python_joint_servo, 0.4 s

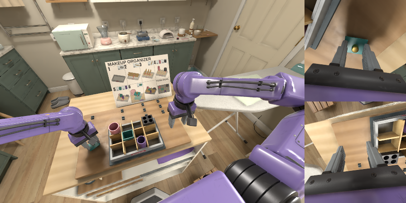R joints 155 68 42 137 -33 -104 95, 342 -238 167, 0 0 -100, 8 100 0, 52. L joints 133 30 37 113 -44 -64 96, 454 158 49, 0 0 -100, -37 93 0, 37. Torso joints 698. Base. Camera 125 -30 585, 65 -26 -71, -37 -93 0
right.servo_j([2.703, 1.190, 0.737, 2.387, -0.574, -1.811, 1.667])
right.gripper.move(0.052)
left.servo_j([2.315, 0.525, 0.646, 1.975, -0.769, -1.113, 1.667])
left.gripper.move(0.037)
torso.move(0.698)
base.move(0.000, 0.000, 0.000)

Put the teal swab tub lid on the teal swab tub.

left.servo_j([2.332, 0.530, 0.649, 1.980, -0.752, -1.129, 1.666])
left.gripper.move(0.000)
